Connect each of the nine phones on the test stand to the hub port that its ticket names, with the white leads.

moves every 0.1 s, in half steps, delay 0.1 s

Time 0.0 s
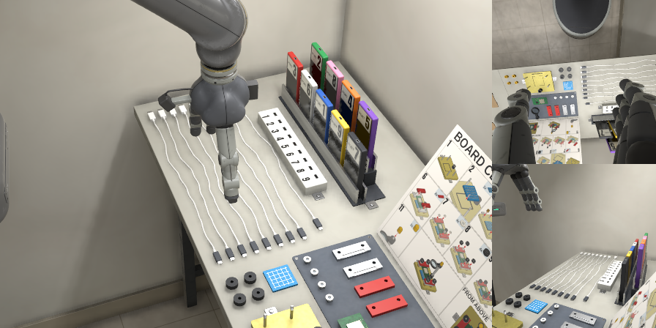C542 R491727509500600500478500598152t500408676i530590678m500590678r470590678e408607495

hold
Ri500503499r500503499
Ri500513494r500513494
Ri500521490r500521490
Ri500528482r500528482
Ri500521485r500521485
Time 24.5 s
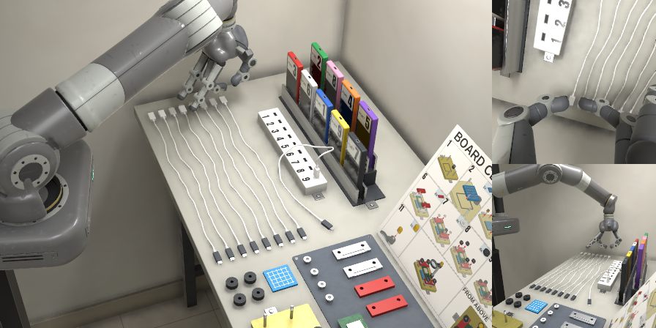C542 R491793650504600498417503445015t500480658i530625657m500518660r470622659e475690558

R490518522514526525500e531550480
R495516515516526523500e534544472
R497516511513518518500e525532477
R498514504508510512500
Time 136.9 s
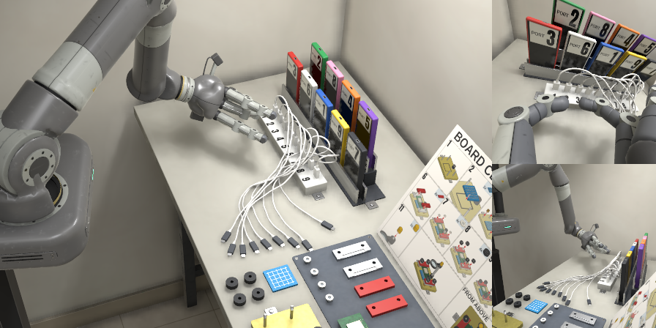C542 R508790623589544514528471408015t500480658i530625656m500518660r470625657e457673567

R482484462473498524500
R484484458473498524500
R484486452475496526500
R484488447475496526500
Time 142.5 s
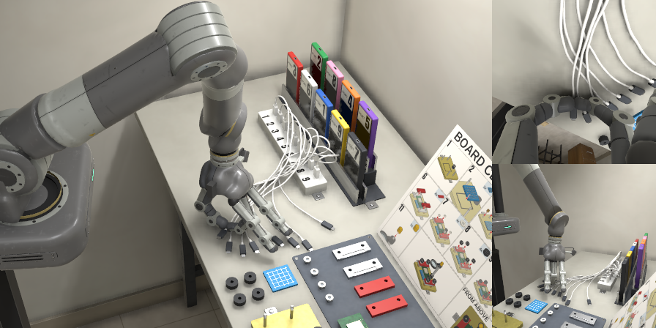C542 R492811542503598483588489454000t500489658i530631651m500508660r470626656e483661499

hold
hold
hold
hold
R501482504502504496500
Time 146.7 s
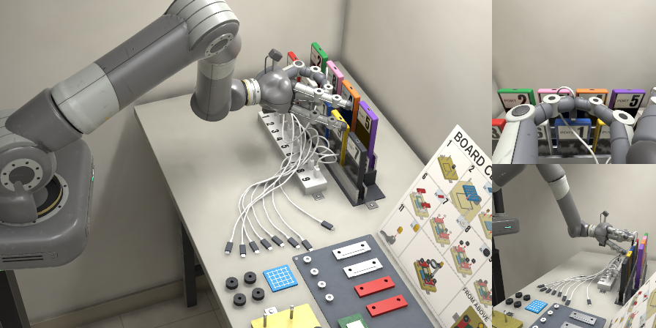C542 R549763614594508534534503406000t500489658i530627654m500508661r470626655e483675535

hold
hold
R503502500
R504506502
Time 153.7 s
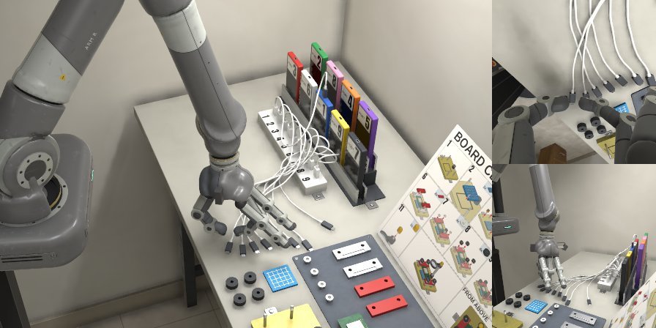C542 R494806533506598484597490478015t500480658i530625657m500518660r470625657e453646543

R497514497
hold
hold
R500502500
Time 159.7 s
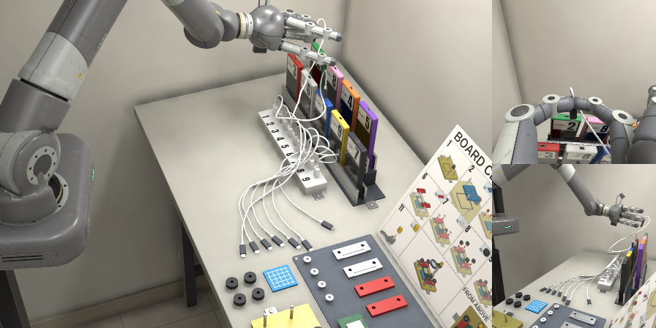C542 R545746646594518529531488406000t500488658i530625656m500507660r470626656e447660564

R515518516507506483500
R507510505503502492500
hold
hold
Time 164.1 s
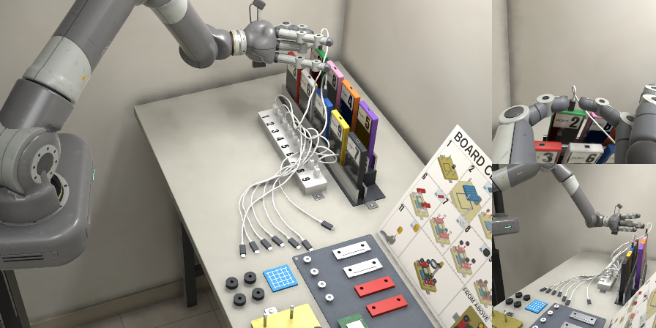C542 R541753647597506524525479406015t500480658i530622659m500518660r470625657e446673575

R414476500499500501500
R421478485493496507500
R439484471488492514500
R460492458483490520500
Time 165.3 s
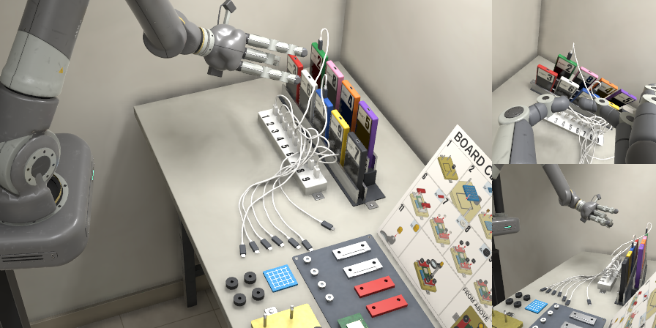C542 R515753618577551538559465427015t500480658i530622659m500518660r470625657e436637544

R496530404478484523500
R496532404479484522500
R495532405478484520500
R492534405479484519500
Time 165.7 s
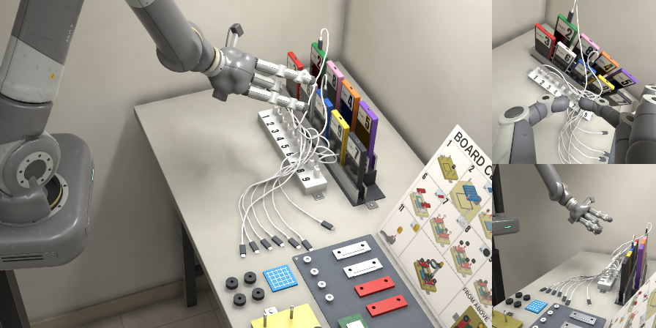C542 R514760597562569536573464442015t500480658i530622659m500518660r470625657e436631530

R491536406479484519500
R489538407478484517500
R488540409478484517500
R485542409477484516500
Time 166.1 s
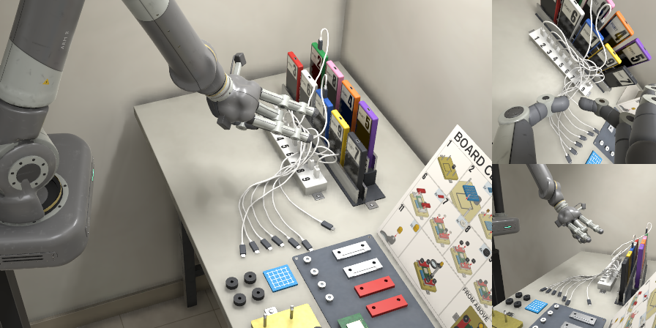C542 R511769576548582531584466458015t500480658i530622659m500518660r470625657e437629521

R483542410477484516500
R482544411475484517500
R482546414474484516500
R480546418472484517500
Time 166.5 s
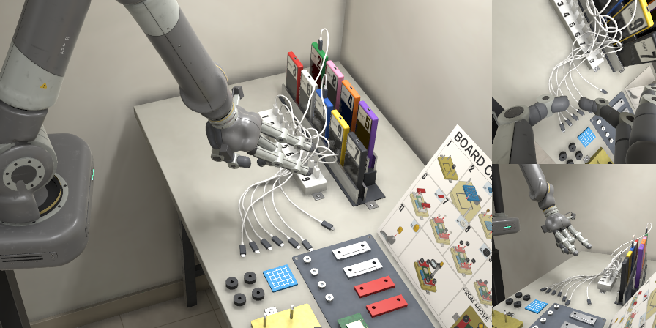C542 R507778556534592521593471476015t500480658i530622659m500518660r470625657e440629517

R481546423472484517500
R485546430471484515500
R489546437471486515500
R493544450470486514500
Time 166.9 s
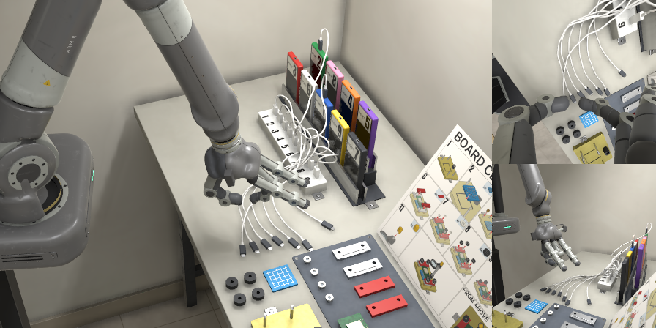C542 R503789539521598504598480493015t500480658i530622659m500518660r470625657e445632522

R494540460471484513500
R498534474478488509500
R501526486487494506500
R502514493493498504500
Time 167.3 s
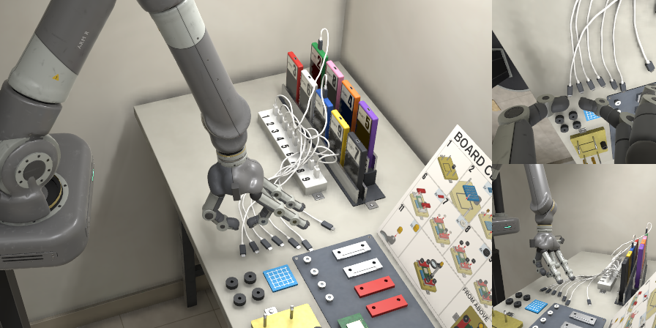C542 R501797530512599488599488506015t500480658i530622659m500518660r470625657e449639535

hold
R499500501
hold
R499506501
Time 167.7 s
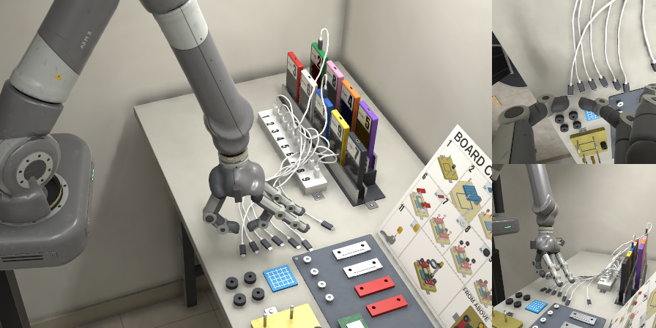C542 R501798530511598487599490506015t500480658i530622659m500518660r470625657e451641537

R495538510
R492566515
R495558512
R496530504
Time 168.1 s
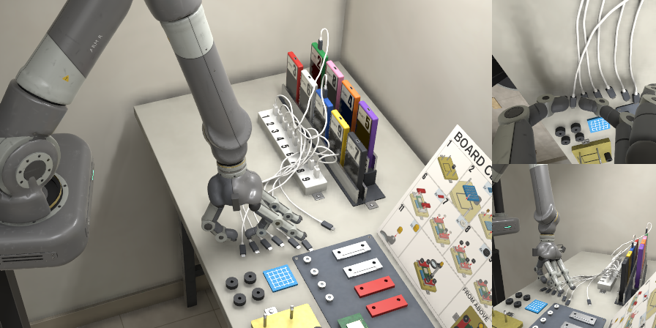C542 R500808532511598486599490506015t500480658i530622659m500518660r470625657e455647541

R492514500
R490508498
R494506500
hold
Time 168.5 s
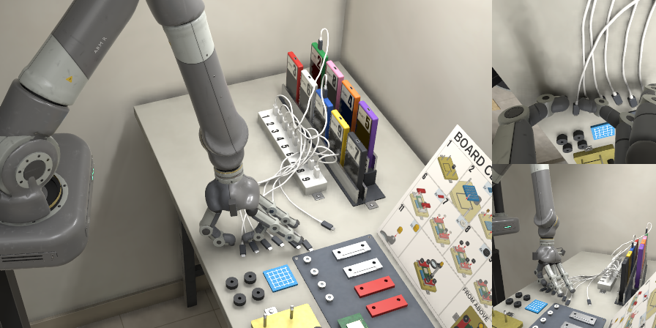C542 R499810532512598486599489506013t500480658i530622659m500516658r470625657e457650543

Rm500502503
hold
Rt500504500i500503497m500499503
Rt500505500m500497502
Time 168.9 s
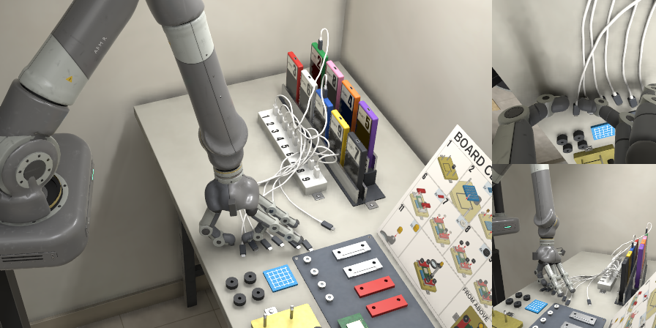C542 R499810532512598487599489506013t500480658i530622659m500516658r470625657e457650544

hold
Rt500504500i500503497m500501500
Rt500503500
Rt500503500
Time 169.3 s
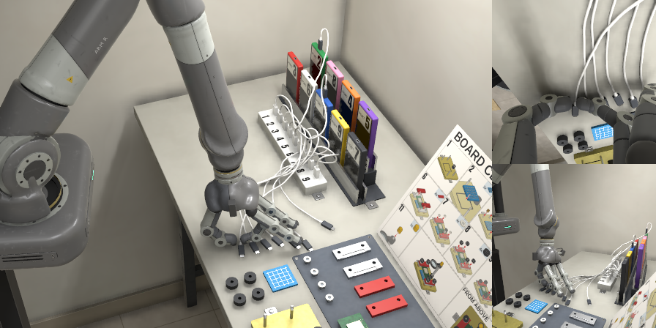C542 R499811532511598487599489506005t500485657i530621660m500514660r470625657e457650543

Rt500503500
Rt500503501
Rt500503501
Rt500499500m500499500
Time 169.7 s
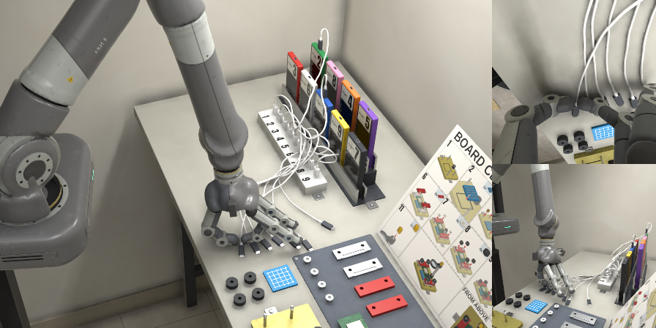C542 R499811532511598487599490506003t500489658i530621661m500515660r470625657e458650543

Rt500503497i500502498m500491496r500498502
Rt500509493i500499501m500481489r500495504
Rt500516489i500496503m500473482r500492507
Rt500518488i500493505m500473481r500492507
Ri500492506r500492506
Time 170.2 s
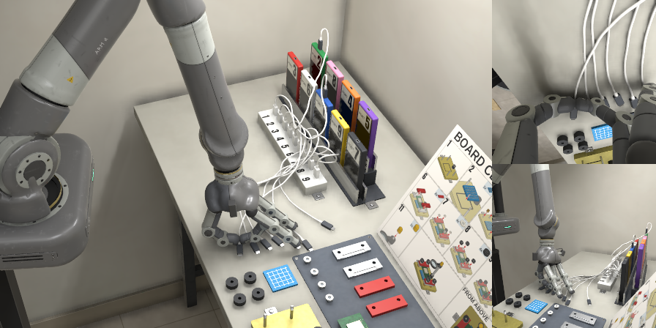C542 R499811532511598487599490506000t500490656i530619662m500511658r470621661e458650543

Ri500492506r500492506
Rt500518488i500492505m500472480r500492505
Ri500493505r500492505
Rr500493505
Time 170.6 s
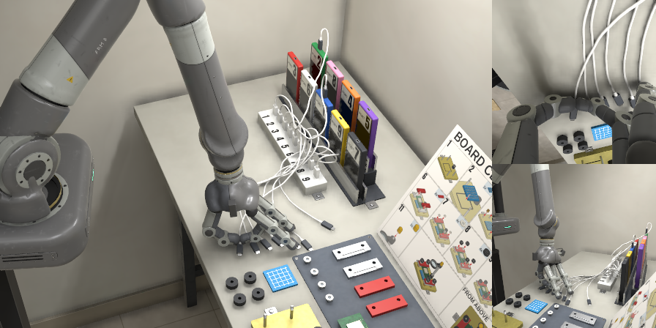C542 R499811532512598487599489506000t500491656i530613667m500511658r470611668e458650543

Rt500518487i500492505m500471479r500492504
Ri500496503r500495503
Ri500507494r500508494
Ri500511491r500518488
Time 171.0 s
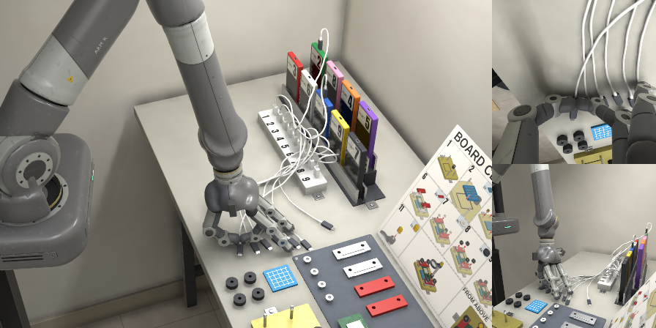C542 R499811532512598487599489506000t500492657i530611668m500511659r470602674e457650543

Ri500507494r500518487
Ri500507494r500516487
Ri500507494
hold
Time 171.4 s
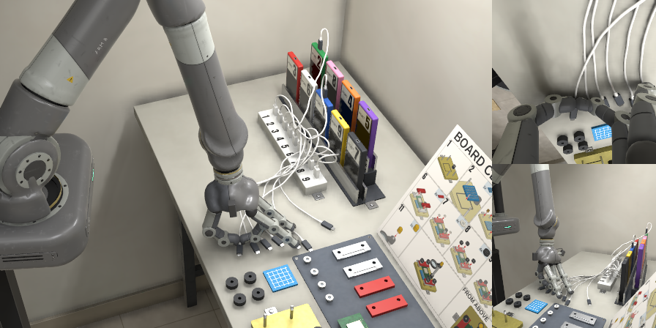C542 R499811532511598487599489506000t500492657i530615665m500511659r470620661e458650543

hold
Ri500507494
hold
hold
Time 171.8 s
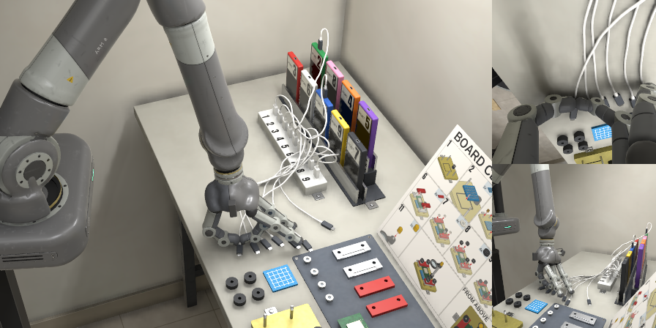C542 R499811532511598487599490506000t500492657i530618663m500511659r470626656e458650543

R501480504506504497500
R502460511510506493500
R503448524518510490500
R505444541526514487500
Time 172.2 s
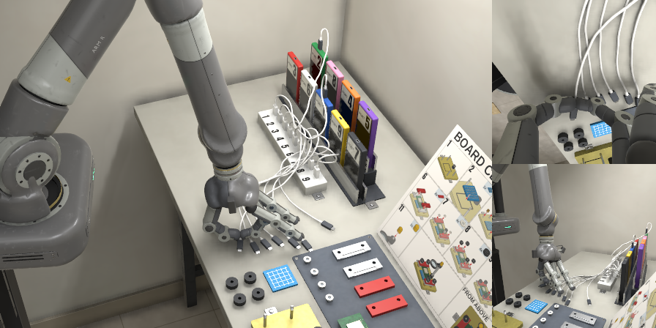C542 R499807534513599490599487503000t500492657i530621660m500511659r470626656e455646540

R509442554529518485500
R509440564529518485500
R510440577529516487500
R514442584529516487500
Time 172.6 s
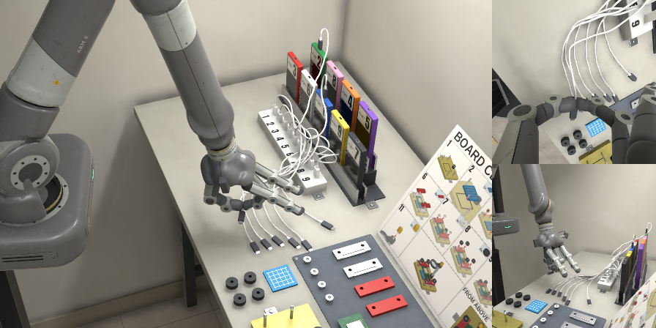C542 R501794545524597508596477487000t500492657i530621660m500511659r470626656e448636527

R517446587528518486500
R515450589525518486500
R515452591525516486500
R516454593526516487500
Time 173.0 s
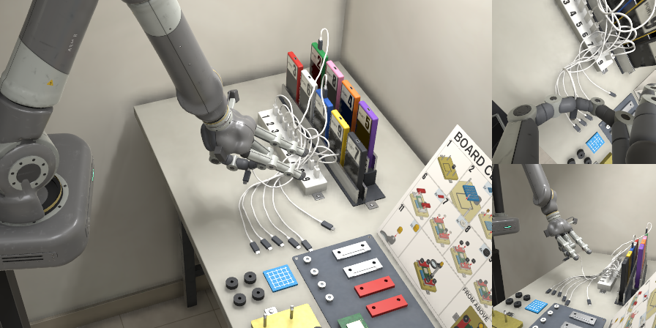C542 R505781565536590522591471469000t500492657i530621660m500511659r470626656e442631523

R519456593525516486500
R522460593525516486500
R522462596525516486500
R523464595523518484500
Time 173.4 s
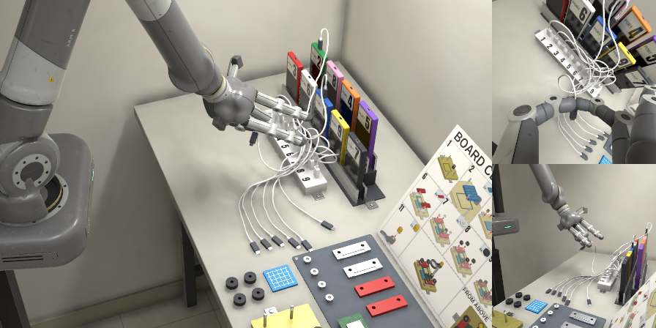C542 R509772586549581533583469453000t500492657i530621660m500511659r470626656e439631527

R526468595525518483500
R528468596525518483500
R528472593525520483500
R529476592526522482500
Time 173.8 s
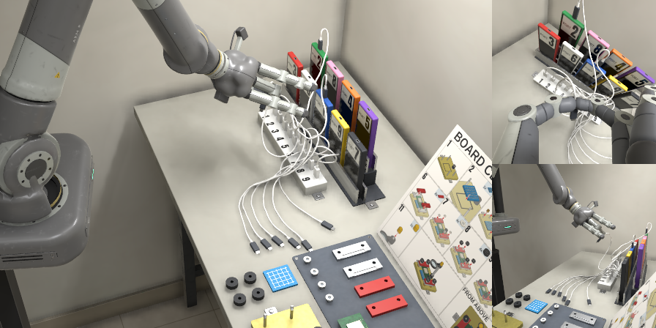C542 R515764607563567539571471436000t500492657i530621660m500510659r470626656e439635536

R531480588526520482500i500506495
R531484582526520482500
R531488577525520480500
R529490574525520480500i500502498
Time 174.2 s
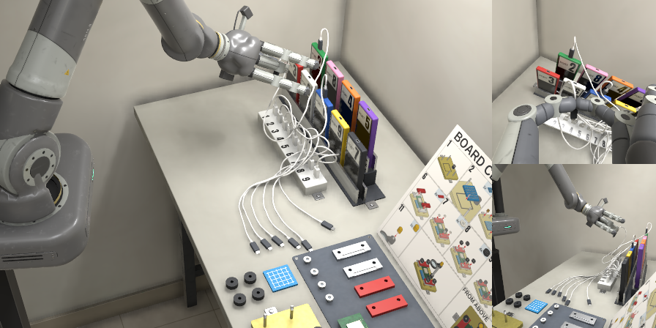C542 R523759627577551539556477420000t500492657i530624657m500510659r470626656e442643549

R526494568525522480500
R524498559525522480500
R523502552524520479500
R522504545525520477500
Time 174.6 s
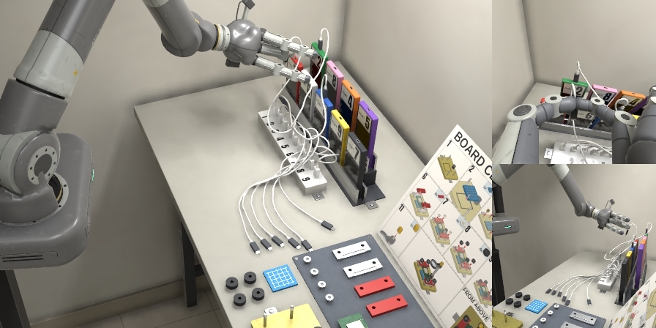C542 R529757642589532533539486409000t500492657i530626655m500510659r470626656e443656564

R518508541527520479500
R514510533524520481500
R512512522518514484500
R509514513512510489500
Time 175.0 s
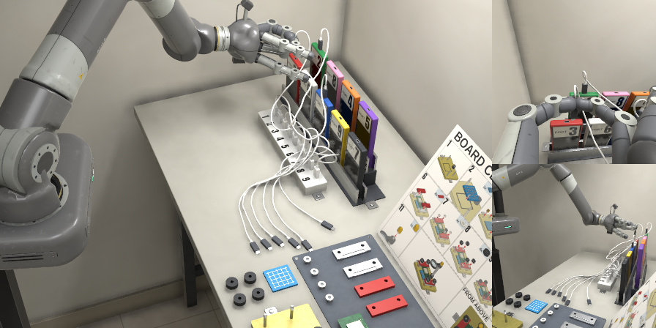C542 R533758651597513522523499403000t500492657i530626655m500510659r470626656e442673576

R504508504506504495500
R500502500
hold
R501500499
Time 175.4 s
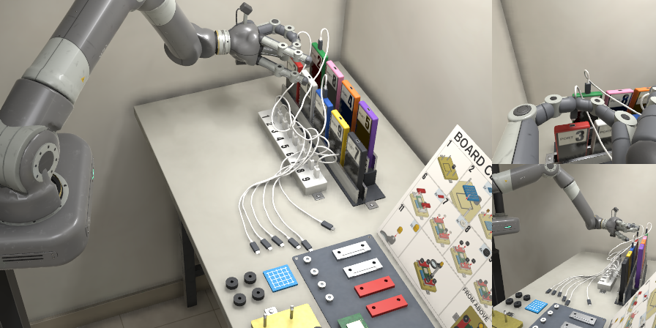C542 R534759653598507519519504402000t500492657i530626655m500510659r470626656e442680580

R500502500
R497510500
R496518501
R496514501
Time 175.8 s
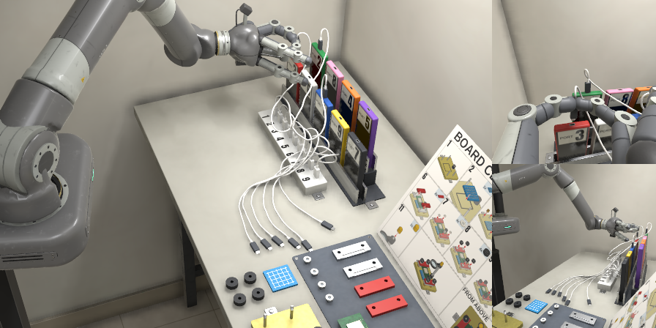C542 R534760653598507519519504402000t500492657i530626655m500510659r470626656e442681580

hold
hold
hold
R504502502
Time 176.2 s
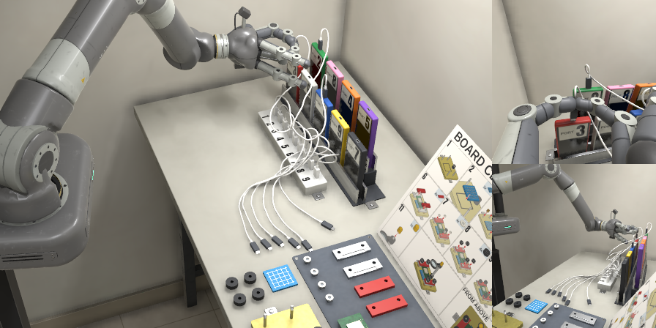C542 R533762653598507519519504402000t500492657i530626655m500510659r470626656e442682581

R507506502
R506506500
R504506499
R503508500
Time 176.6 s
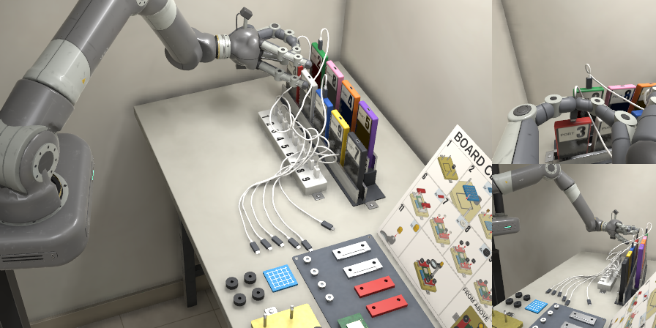C542 R534763653598507519519504402000t500492657i530626655m500510659r470626656e442683581

R501512499
R497514500
R493516498
R490522498
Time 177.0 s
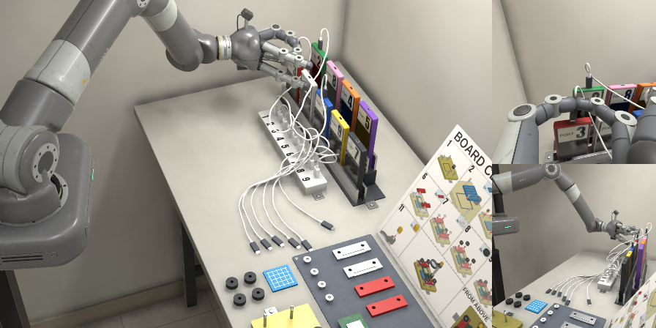C542 R535763653598506519519504402000t500492657i530626655m500510659r470626656e442684581

R490528498
R493532498499500501500
R494532497
hold
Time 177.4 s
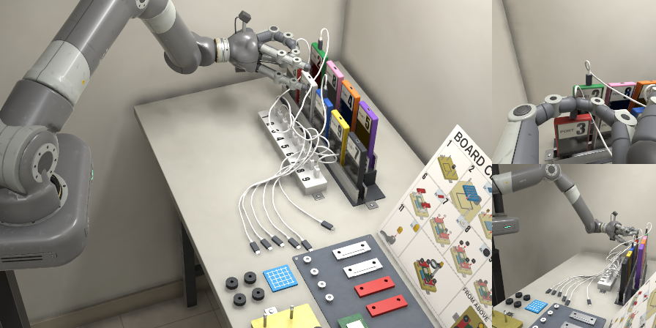C542 R534765653598505519519504402000t500492657i530626655m500511659r470626656e442685582

hold
R497514500t500488501i500498502m500508501r500499501
R499500501t500485501m500510501
R500496503t500483501m500511501
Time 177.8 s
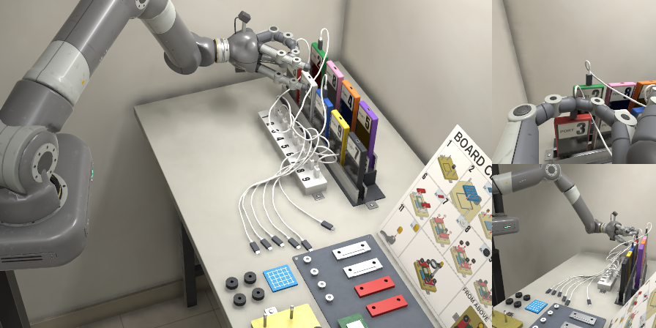C542 R534765653598506519519504402000t500491657i530626655m500510659r470626656e442685582

R500492500t500490501m500507501
R489496494t500499500m500501500
R482500492m500498500
R485500495t500503500
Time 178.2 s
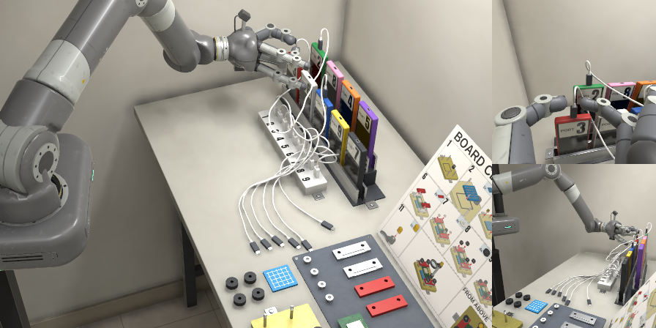C542 R533764653598507519519503402020t500477658i530625657m500520660r470625657e441683582

Rt500502500
hold
hold
R478494488
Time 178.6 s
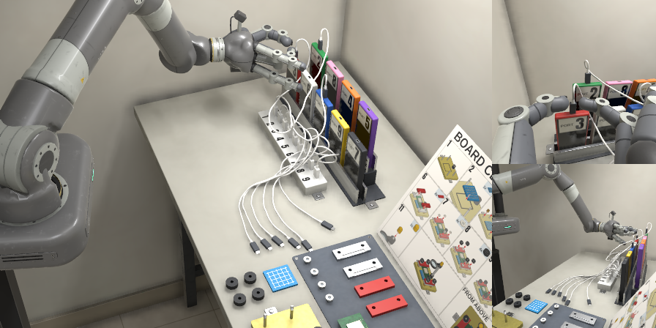C542 R531764652598507519519503402015t500479658i530625657m500518660r470625657e440683582

R456490472
R443488455497498503500
R442492439490494507500
R452496438482490510500
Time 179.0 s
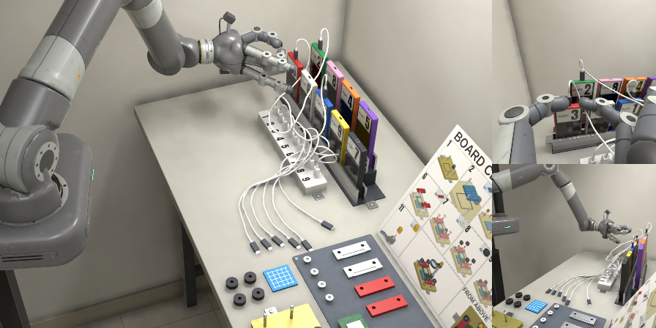C542 R523763647598508520520503402015t500480658i530624657m500518660r470625657e437676580

R468500443477486516500
R477502445472484520500
R482504444472484520500
R483506442475482520500
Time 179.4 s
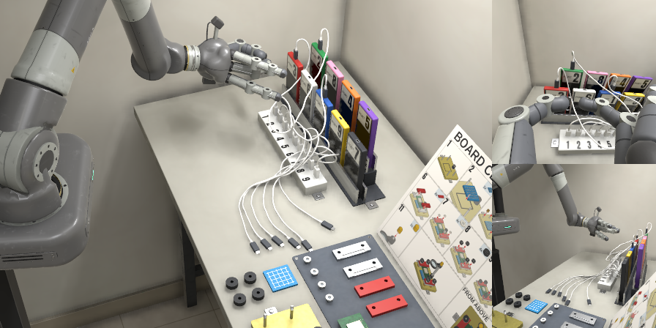C542 R514763634593522528531489405015t500480658i530624657m500518660r470625657e436660570

R487508441475482520500
R492510440474482518500
R495512437475480520500
R495514435475480520500
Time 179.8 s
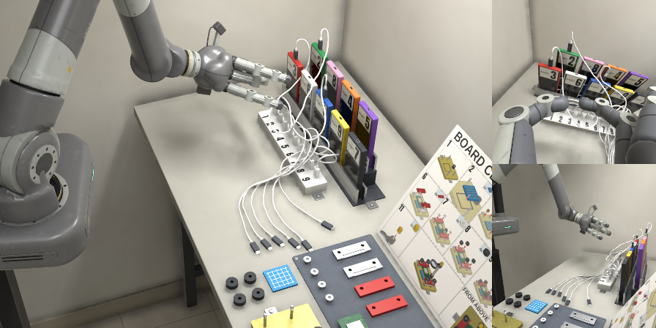C542 R511765621585541534546476414015t500480658i530624657m500518660r470625657e437648558

R498514432475480520500
R499516431475478520500
R501518429475478520500
R502520425475478517500
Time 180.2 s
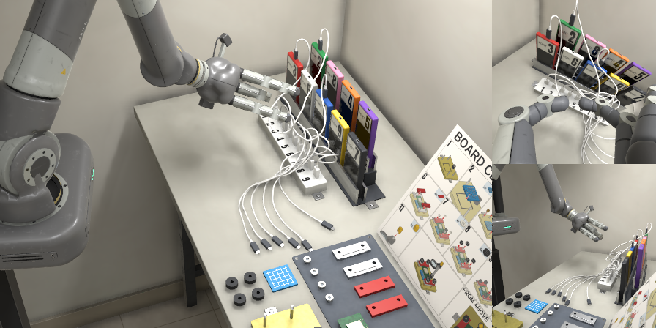C542 R510769607571559537563469429015t500480658i530624657m500518660r470625657e439639544

R501520424477476516500
R501522421475476517500
R503524419475476517500
R501526418477476516500
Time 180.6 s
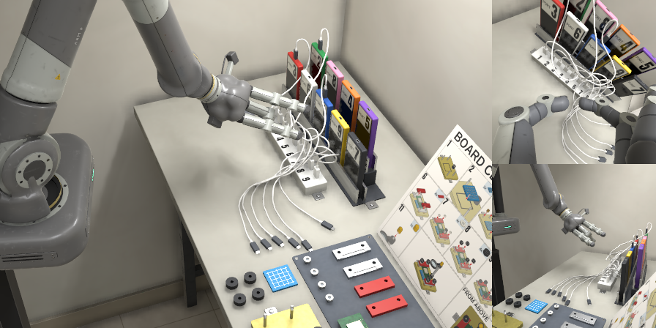C542 R510774590557574536578466448015t500480658i530624657m500518660r470625657e441634532

R500524416478476514500
R499526418478474514500
R499526418477474513500
R499526418475474511500
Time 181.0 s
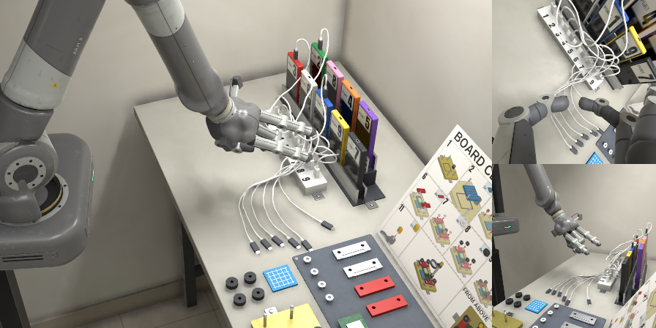C542 R509780571541586531590468470015t500480658i530624657m500518660r470625657e446633520

R497526422475474511500
R497528425475474511500
R498528429477474510500
R499526433475474509500
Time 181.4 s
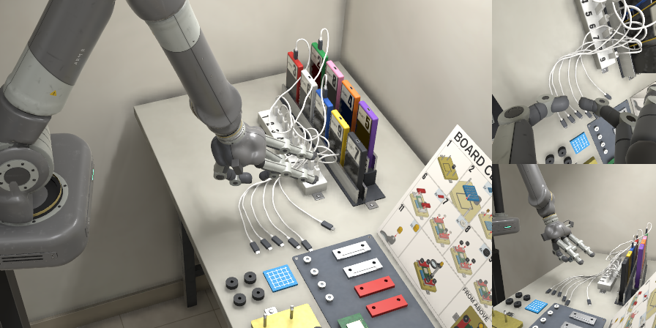C542 R508786553528593522596472495015t500480658i530624657m500518660r470625657e451634513

R499524439474474507500
R497524449474474507500
R500524455474474507500
R499524463474474504500
